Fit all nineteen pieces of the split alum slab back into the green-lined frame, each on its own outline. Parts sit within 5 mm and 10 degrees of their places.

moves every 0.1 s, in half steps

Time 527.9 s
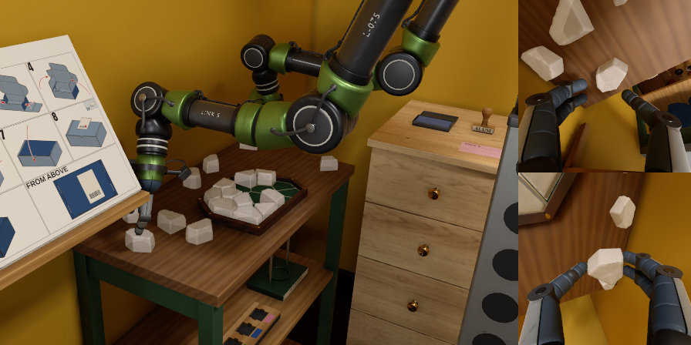C523 R502625612466589532417456534048t500467645i512532647m488532647e587568573 L446634509476597509526516405049t500533646i512467646m488468646e533568482

R548496412486632515500
R551500410481634504500
R553504409471634491500
R556506409464634484500
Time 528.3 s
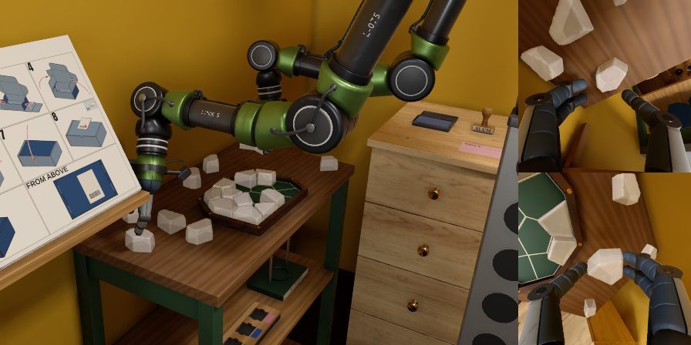C523 R511625598491592539463461584048t500467645i512532647m488532647e593570569 L446634509476597509526516405049t500533646i512467646m488468646e532568482

R557510411459630477500
R557514415455622475500
R551522430461600479500
R542528445468576483500
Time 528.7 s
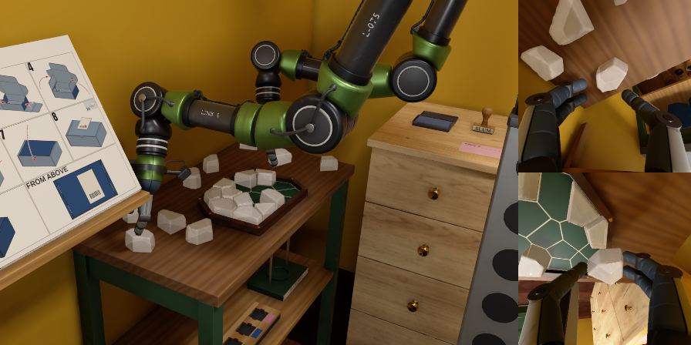C523 R519628584520597513520483597048t500467645i512532647m488532647e594571569 L446634509476597509526516405049t500533646i512467646m488468646e532568482

R527530466480546489500
R514526482
R505516494496510498500
hold
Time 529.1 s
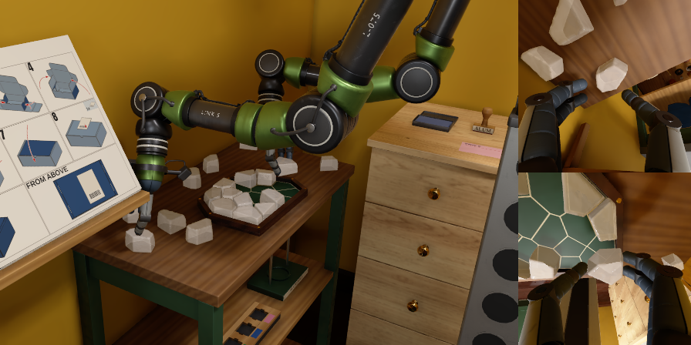C523 R522632581525597503533488593048t500467645i512532647m488532647e596571569 L446634509476597509526516405049t500533646i512467646m488468646e532568482

hold
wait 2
R502502499 L503504498t500502500i500498500m500498500
R502508499 L503510498500498500500
R500518500 L503522498
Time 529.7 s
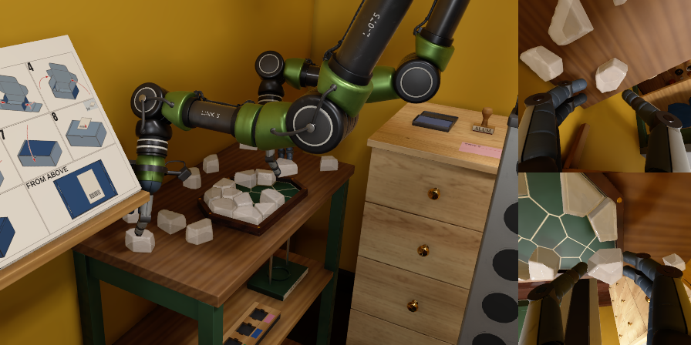C523 R522633581525597503534488593048t500467645i512532647m488532647e596571569 L446634508476597509526516405051t500534646i512466646m488467646e533568482

R500526500498502501500 L502532499
R500534500 L502538499
R500536500 L502540499
R501532502 L502534499
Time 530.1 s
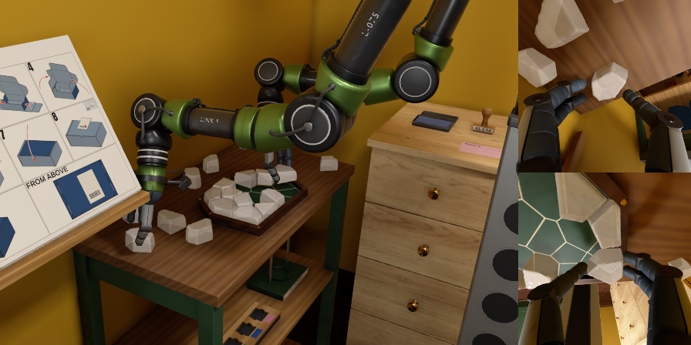C523 R522638581525597502535489593048t500467645i512532647m488532647e596571570 L446640508476597509527516405052t500535646i512466646m488466646e532567482

R501524502 L502524499
R501516502
R501510502
L503500500
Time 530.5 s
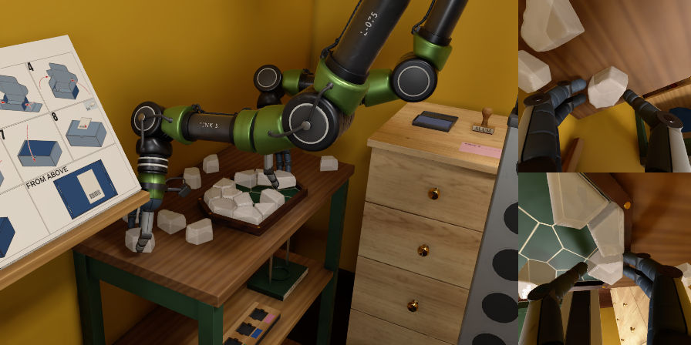C523 R522642581525597502535489593048t500467645i512532647m488532647e595571570 L446643508476597509527516405052t500535646i512466646m488466646e531567482

hold
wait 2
Rt500507499i500494499m500494499 Lt500496500i500504500m500504500
R503498500t500502500i500498500m500498500 L502500499t500495500i500505500m500505500
R504498502t500499500i500501500m500501500 Lt500495500
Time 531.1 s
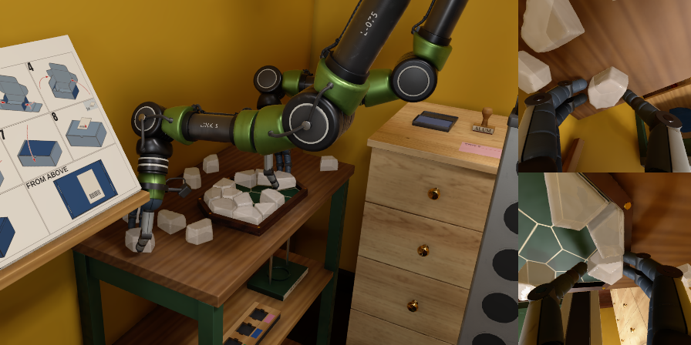C523 R522642582525597502535489593048t500467645i512532647m488533647e595571570 L446643508476597509527516405047t500533646i512468646m488468646e531567483

R505498504t500498500i500502500m500502500 L502500499502500499500t500495500i500505500m500505500
R505492504t500497500i500503500m500503500 Lt500495500i500505500m500505500
R504484502 Lt500499500i500499500
R501468502 Lt500497499i500502500m500501500
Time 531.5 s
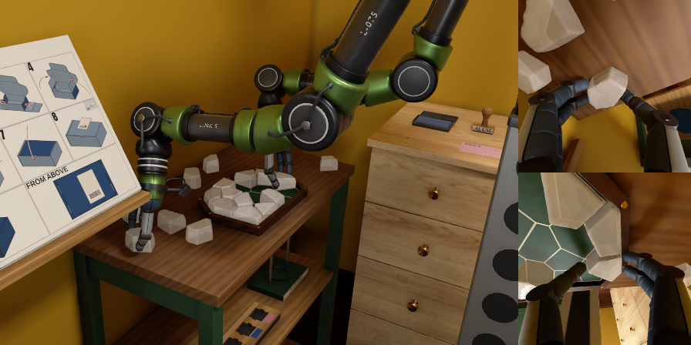C523 R522641582525597502535489593054t500464645i512535647m488535647e595571570 L446643508476597510527516405042t500530646i512470647m488472647e531567482

R497452507501500502500 L502498499t500494498i500505499m500503499
R486442525500500507500 L502492499t500490497i500508498m500506498
R470442548499500513500 L502484499t500490497i500509498m500507498
R449454583497500520500 L503466500m500507498
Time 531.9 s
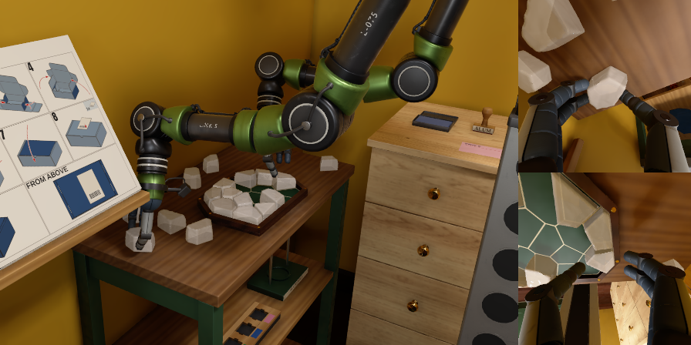C523 R520633585522598502535490593055t500463645i512535647m488536647e595571571 L446643508476597510527516405039t500528645i512470646m488473646e531567482

R434470611499500526500 L506448505t500491498
R426484627498500528500 L516430516503498500500
R427490625498500528500 L532422531506496501500
R441494603497498524500 L555430557515490504500
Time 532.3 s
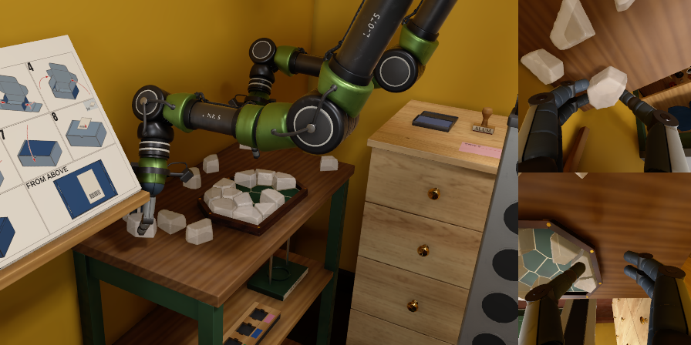C523 R508630603508600501536496593055t500463645i512535647m488536647e587567579 L448634510476596511527517405039t500528645i512470646m488473646e534568482

R459494573498500518500 L581444580522486507500
R479496542501500512500 L603464603527480510500
R491496519 L618476617530478511500
L625486627530474511500
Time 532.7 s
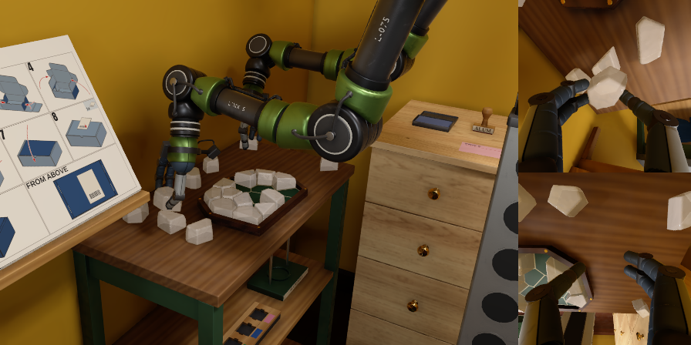C523 R503629613500600500536500593055t500463645i512535647m488536647e583565584 L462626525469593520535530411039t500528645i512470646m488473646e544571480

L628490632529474509500
L629494634529472506500
L629494634528472502500
L631496633525472497500
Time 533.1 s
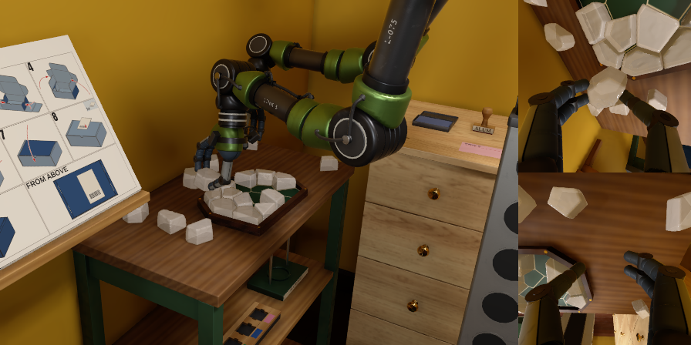C523 R502629613500600500536500593055t500463645i512535647m488536647e582564584 L482625547461588528546545423039t500528645i512470646m488473646e552572479

L630498631517470493500
L626504626507470490500
L618510615499470488500
L600518589495476489500
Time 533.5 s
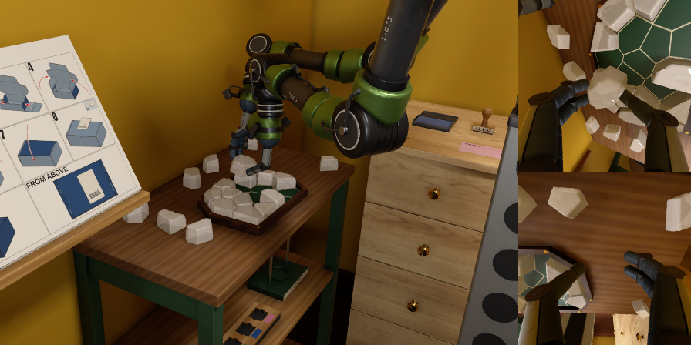C523 R502629613500600500536500593055t500463645i512535647m488536647e582564584 L501625567460587527559547435039t500528645i512471646m488473646e553571486

L577524560493482490500
L549524531
L528520512497494495500
L513514498
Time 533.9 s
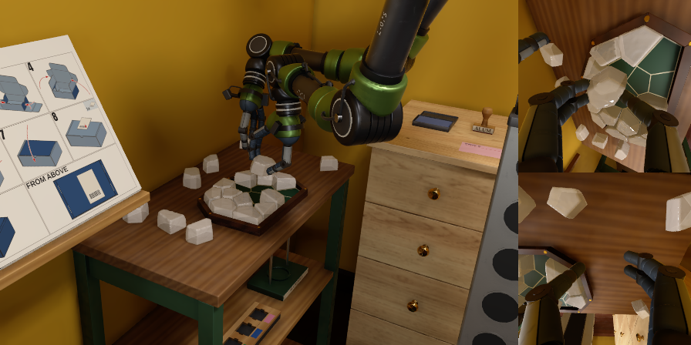C523 R502629613500600500536500593055t500463645i512535647m488536647e582565584 L511629574461590521566543438039t500528645i512471646m488473646e553570493

hold
hold
L502498499
hold
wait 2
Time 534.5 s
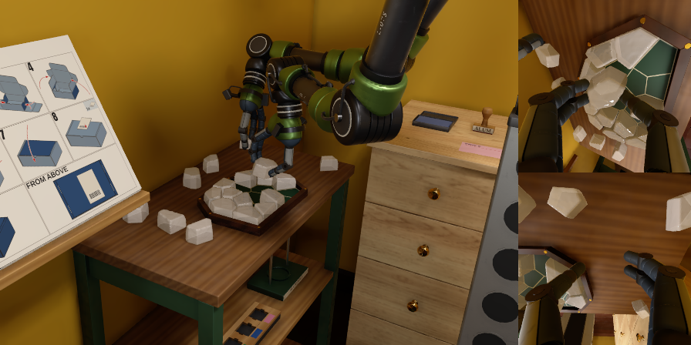C523 R502629613500600500536500593055t500463645i512535647m488536647e582564584 L512630574462590520567542438039t500528645i512471646m488473646e553570493

hold
R499498496 L498498497
hold
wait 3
L503502498500504500500
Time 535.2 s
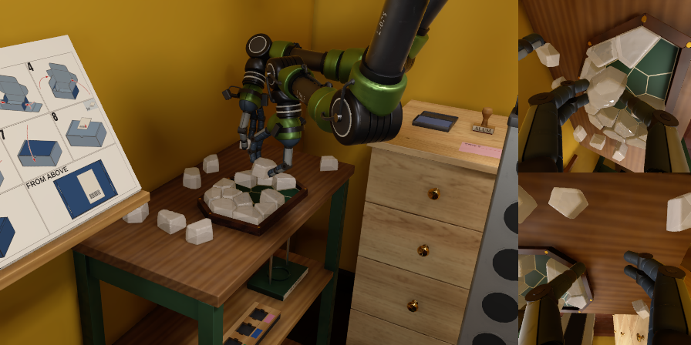C523 R502629613500600500536500593055t500463645i512535647m488536647e582564584 L512630574462590520567542438039t500528645i512471646m488473646e553570493

L503508498500508500500
L502518496500512500500
L502528496500512500500
L502536496
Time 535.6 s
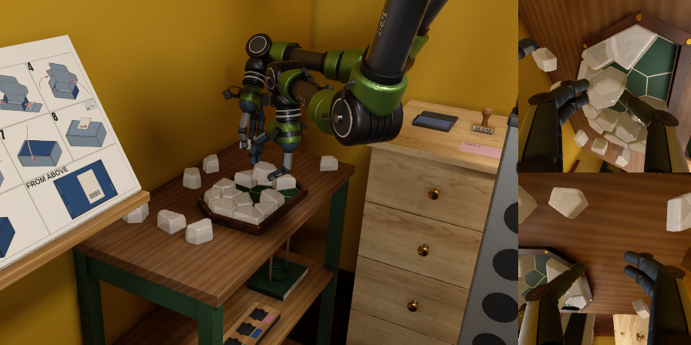C523 R502629613500600500536500593055t500463645i512535647m488536647e582564584 L512634574463590522563542435039t500528645i512471646m488473646e553570493

L503538498
L502534499501502502500
L502526499
L502518499
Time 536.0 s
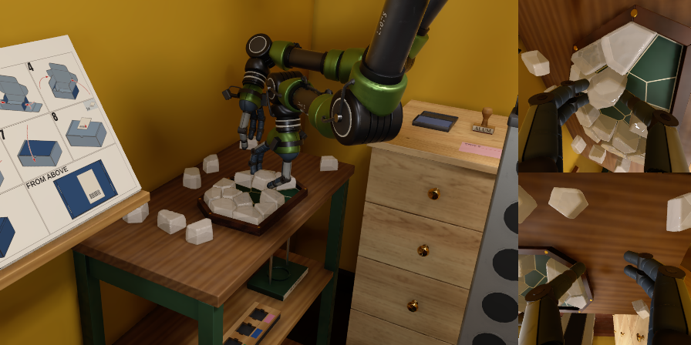C523 R502629613500600500536500593055t500463645i512535647m488536647e582564584 L512639574463590523562542434039t500528645i512471646m488473646e553570493

L502510499
hold
Li500509498m500506499
hold
hold
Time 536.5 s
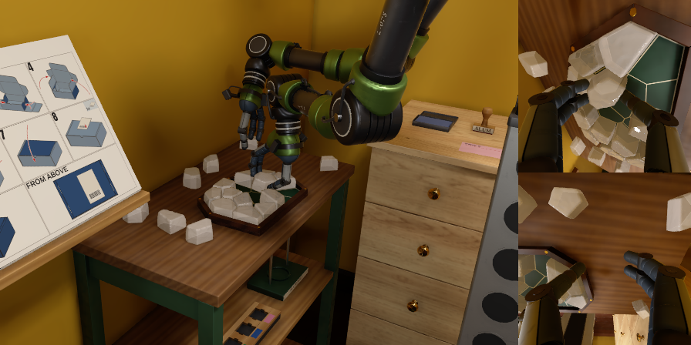C523 R502629613500600500536500593055t500463645i512535647m488536647e582564584 L512640574463590523562542434039t500528645i512471646m488473646e553570493

Rt500501500i500499500m500498500 Lt500496499i500505499m500503499
Rt500505499i500496499m500496499 L500498500501500502500t500499500i500500501m500500499
Rt500501500i500499500m500499500 L498498501505500504500t500502500i500498500m500498500
Rt500505499i500496499m500496499 L498496504508500504500t500503500i500497500m500497500
Rt500501500i500498500m500498500 L498494504509500506500
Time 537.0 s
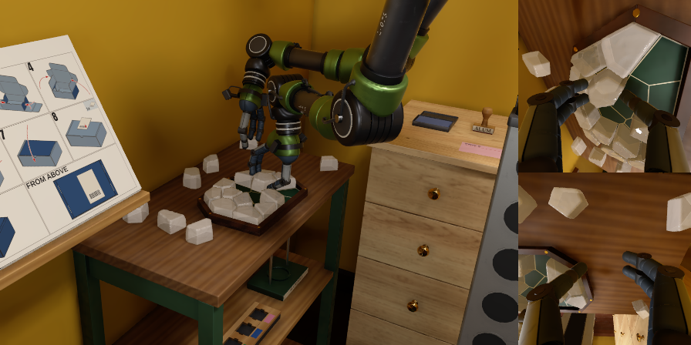C523 R502629613500600500536500593049t500467645i512533646m488533646e582564584 L511640575462589525561545435044t500530645i512468647m488470646e553570492

R500498497500498500500t500503500i500497500m500497500 L498490504508500504500i500498500
R496498498502488499500t500499500i500500501m500500501 L500480500t500502500m500499500
R489498495503474498500t500500501m500500501 L499464498504498502500i500501500m500498500
R478498493508448494500m500501500 L497448495502492499500i500501500
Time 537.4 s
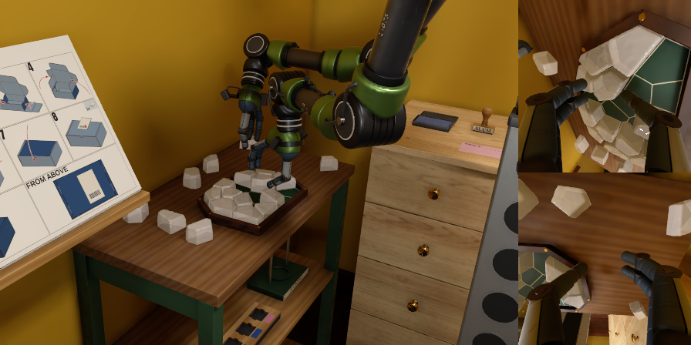C523 R501629613500600501529499596047t500467645i512532647m488532647e581564585 L511637575460587528561548437047t500532645i512467647m488469646e554570491

R469498490514422492500m500499500 L489438488500480497500
R461498486520398491500i500499500 L475444479498454494500m500499501
R456498482526384491500 L461458466496430491500
R453498482527376496500 L445478453495402486500
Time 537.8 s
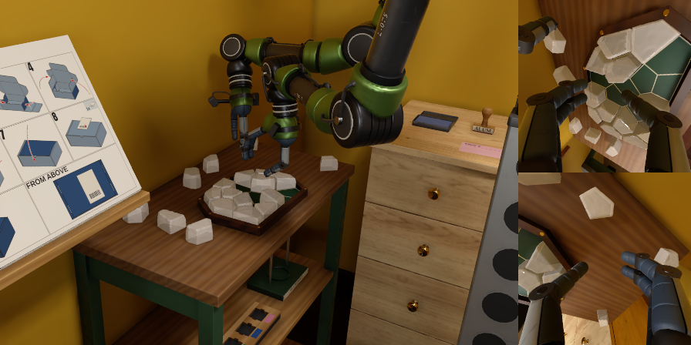C523 R495630611501599513475487596047t500468646i512532647m488531647e569557586 L507628572457589516577545454048t500533645i512468647m488467647e552570491

R451498483527372500500 L435492446496384481500t500501501
R451498483526372501500 L429500438499372478500
R450500484524372503500 L425504436502368479500
R451500486521372502500 L424506434506368481500
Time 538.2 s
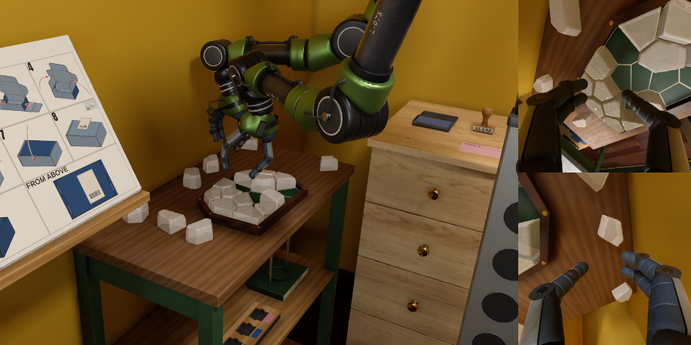C523 R487630610486596523420476554046t500468646i512531647m488531647e561553581 L495629562467594488593535515049t500534646i512468647m488468647e546569493

R452502488518374504500 L424506434510368483500
R456504490516384506500 L424506434514366485500
R465510493513402508500 L424506431517366486500
R477510495509430506500 L424506431520366491500
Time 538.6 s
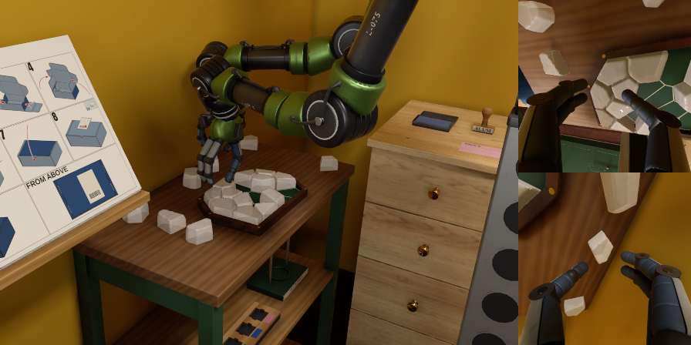C523 R479631608470594517405470496046t500468646i512531647m488531647e561553577 L483630551489597478560524576049t500534646i512468647m488468647e541568490

R486510498506456505500 L426506430521368495500
R493506497 L426506430522368499500
R499504498501490502500 L426506430521368502500
L426506430522368507500
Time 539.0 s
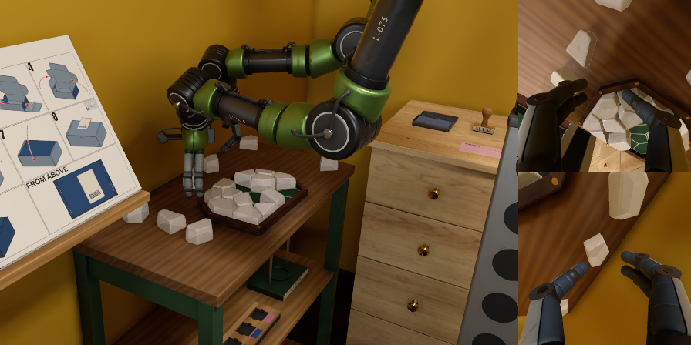C523 R477632608467593515407469482046t500468646i512531647m488531647e561554576 L471631540503599487493513599049t500534646i512468647m488468647e542570482

L430508432520370511500
L437510439516382513500
L447512449512400514500
L463512465507430510500
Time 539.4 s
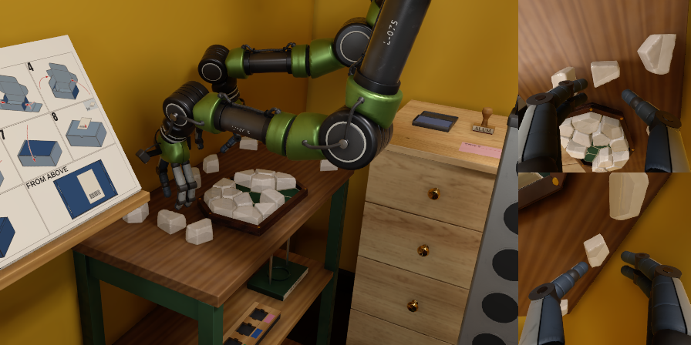C523 R477632608467593514407469482046t500468646i512531647m488531647e562554576 L461633531502600498435503576049t500534646i512468647m488468647e546572476

L477512477503456508500
L492508489501478504500
hold
L502500499
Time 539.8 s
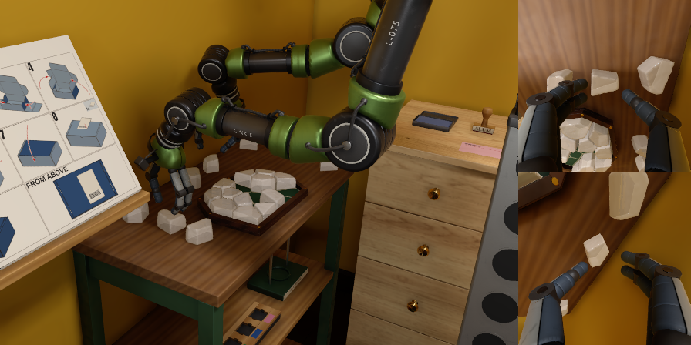C523 R477632608467593514407469482046t500468646i512531647m488531647e561554576 L459635529500600500425500566049t500534646i512468647m488468647e547572475

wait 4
R503498500 L503500500
hold
hold
R503506500
R503514500500502500500 L503498500
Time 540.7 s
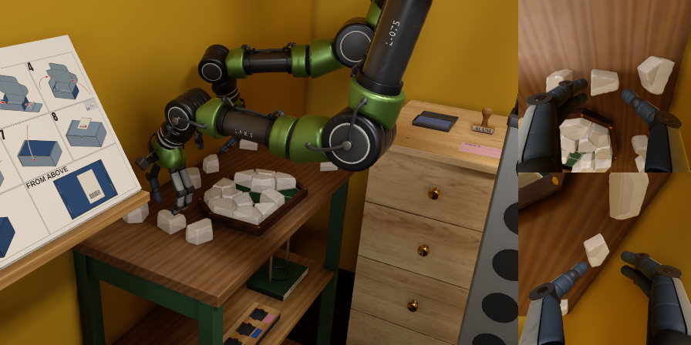C523 R477632608467593514407469482046t500468646i512531647m488531647e562554576 L459635529500600499425500566049t500534646i512468647m488468647e548572475

R503528500
R504540499
R504550499501502502500
R504550499
